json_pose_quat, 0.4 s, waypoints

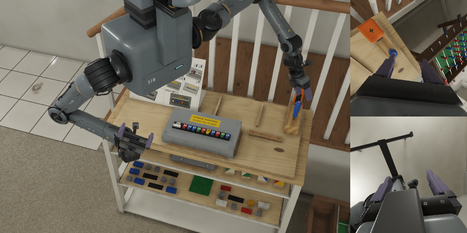R 240 -246 580, 38 0 92, 73 61 -31, 94. L 314 654 280, 37 20 -91, 92 -22 33, 68. Base. Camera 1075 -686 1625, -56 41 -72, 61 79 -3
{"right": {"position": [0.240, -0.246, 0.580], "rotation": [0.881, -0.088, 0.175, -0.430], "gripper": 0.094}, "left": {"position": [0.314, 0.654, 0.280], "rotation": [0.043, 0.751, 0.624, 0.211], "gripper": 0.068}, "base": [0.000, 0.000, 0.000]}

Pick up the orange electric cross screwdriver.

{"left": {"position": [0.274, 0.700, 0.279], "rotation": [0.048, 0.620, 0.779, 0.086]}}
